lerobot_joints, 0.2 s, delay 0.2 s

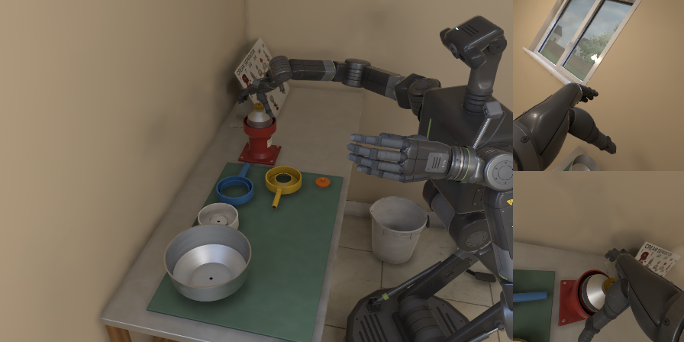R joints 70 70 -56 88 48 -86 67, 516 -541 215, 4 2 -100, 59 -81 1, 96, tips 15 -36 107, 21 129 107, 4 130 108, -13 131 104, -31 125 83. L joints 51 64 12 126 64 -64 95, 415 308 601, 66 -75 -10, -72 -59 -36, 96, tips 15 12 123, 21 -106 124, 4 -106 125, -13 -107 122, -28 -104 102. Torso joints 299. Base. Camera 718 999 1064, -10 -80 -59, -99 15 -3
{"right_j1.pos": 70.4, "right_j2.pos": 69.9, "right_j3.pos": -55.9, "right_j4.pos": 87.9, "right_j5.pos": 48.2, "right_j6.pos": -86.2, "right_j7.pos": 66.8, "right_grip.pos": 100, "right_thumb_x.pos": 14.9, "right_thumb_y.pos": -36.0, "right_thumb_z.pos": 106.6, "right_index_x.pos": 21.2, "right_index_y.pos": 129.5, "right_index_z.pos": 106.9, "right_middle_x.pos": 4.3, "right_middle_y.pos": 130.2, "right_middle_z.pos": 107.9, "right_ring_x.pos": -12.6, "right_ring_y.pos": 130.6, "right_ring_z.pos": 104.2, "right_little_x.pos": -30.7, "right_little_y.pos": 125.1, "right_little_z.pos": 83.2, "left_j1.pos": 51.4, "left_j2.pos": 63.8, "left_j3.pos": 11.7, "left_j4.pos": 125.8, "left_j5.pos": 64.5, "left_j6.pos": -64.4, "left_j7.pos": 94.7, "left_grip.pos": 100, "left_thumb_x.pos": 15.0, "left_thumb_y.pos": 12.0, "left_thumb_z.pos": 123.1, "left_index_x.pos": 21.1, "left_index_y.pos": -105.6, "left_index_z.pos": 124.2, "left_middle_x.pos": 4.0, "left_middle_y.pos": -106.2, "left_middle_z.pos": 125.3, "left_ring_x.pos": -12.6, "left_ring_y.pos": -106.9, "left_ring_z.pos": 121.5, "left_little_x.pos": -28.1, "left_little_y.pos": -104.4, "left_little_z.pos": 102.2, "t1.pos": 299.2, "forward.pos": 0.0, "left.pos": 0.0, "turn_left.pos": 0.0}

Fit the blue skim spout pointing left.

{"right_j1.pos": 66.3, "right_j2.pos": 65.9, "right_j3.pos": -54.9, "right_j4.pos": 90.9, "right_j5.pos": 50.8, "right_j6.pos": -75.2, "right_j7.pos": 68.5, "right_grip.pos": 100, "right_thumb_x.pos": 14.7, "right_thumb_y.pos": -36.1, "right_thumb_z.pos": 106.5, "right_index_x.pos": 22.0, "right_index_y.pos": 129.6, "right_index_z.pos": 107.0, "right_middle_x.pos": 4.2, "right_middle_y.pos": 129.8, "right_middle_z.pos": 108.2, "right_ring_x.pos": -12.6, "right_ring_y.pos": 130.8, "right_ring_z.pos": 104.1, "right_little_x.pos": -30.3, "right_little_y.pos": 125.3, "right_little_z.pos": 83.0, "left_j1.pos": 51.6, "left_j2.pos": 63.9, "left_j3.pos": 11.6, "left_j4.pos": 125.8, "left_j5.pos": 64.5, "left_j6.pos": -64.5, "left_j7.pos": 94.7, "left_grip.pos": 100, "left_thumb_x.pos": 15.0, "left_thumb_y.pos": 11.9, "left_thumb_z.pos": 123.1, "left_index_x.pos": 21.1, "left_index_y.pos": -105.6, "left_index_z.pos": 124.2, "left_middle_x.pos": 4.0, "left_middle_y.pos": -106.2, "left_middle_z.pos": 125.3, "left_ring_x.pos": -12.6, "left_ring_y.pos": -106.9, "left_ring_z.pos": 121.5, "left_little_x.pos": -28.2, "left_little_y.pos": -104.3, "left_little_z.pos": 102.2, "t1.pos": 298.7, "forward.pos": -0.1, "left.pos": 0.0, "turn_left.pos": 0.0}
